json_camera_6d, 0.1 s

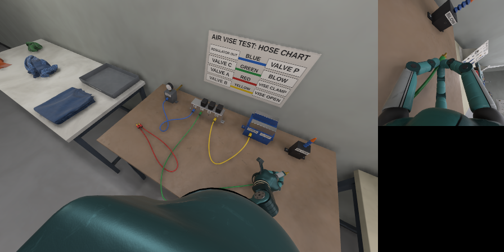R 427 233 635, 87 -5 49, 48 31 -82, 4, tips 0 -12 153, 5 3 150, -11 6 153. Base. Camera 711, 0 -60 -80
{"arm": {"position": [0.427, 0.233, 0.635], "rotation": [0.115, -0.949, -0.295, 0.477, 0.313, -0.821], "gripper": 0.004, "thumb": [0.000, -0.012, 0.153], "index": [0.005, 0.003, 0.150], "middle": [-0.011, 0.006, 0.153]}, "base": [0.000, 0.000, 0.000]}

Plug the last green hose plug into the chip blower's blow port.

{"arm": {"position": [0.467, 0.224, 0.640], "rotation": [-0.008, -0.958, -0.287, 0.617, 0.221, -0.756], "gripper": 0.000, "thumb": [0.000, -0.007, 0.151], "index": [0.005, 0.003, 0.151], "middle": [-0.005, 0.002, 0.150]}, "base": [0.000, 0.000, 0.000]}
